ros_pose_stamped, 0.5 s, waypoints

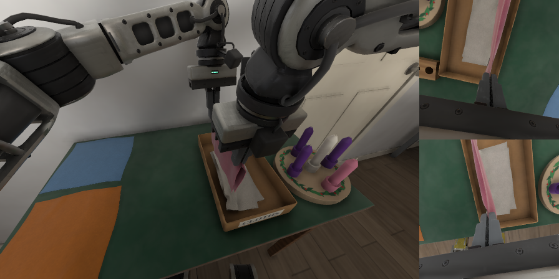R 302 -56 905, 19 6 -98, 28 -96 0, 2. L 466 -10 905, -18 -5 -98, -27 96 1, 2. Base. Head 0 41. Camera 124 0 1108, 75 0 -66, 0 -100 0
right_pose: {position: {x: 0.3021, y: -0.0561, z: 0.9046}, orientation: {x: -0.985, y: -0.141, z: -0.098, w: 0.015}}
right_gripper: {position: 0.0024}
left_pose: {position: {x: 0.4660, y: -0.0095, z: 0.9048}, orientation: {x: 0.138, y: -0.986, z: 0.010, w: 0.093}}
left_gripper: {position: 0.0020}
base: {forward: 0.0000, left: 0.0000, turn_left: 0.000}
head: {pan: 0.001, tilt: 0.721}

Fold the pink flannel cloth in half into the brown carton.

right_pose: {position: {x: 0.3119, y: -0.1417, z: 0.8776}, orientation: {x: -0.987, y: -0.128, z: -0.098, w: 0.013}}
right_gripper: {position: 0.0032}
left_pose: {position: {x: 0.4780, y: -0.0985, z: 0.8784}, orientation: {x: 0.129, y: -0.987, z: 0.012, w: 0.092}}
left_gripper: {position: 0.0013}
head: {pan: -0.002, tilt: 0.720}
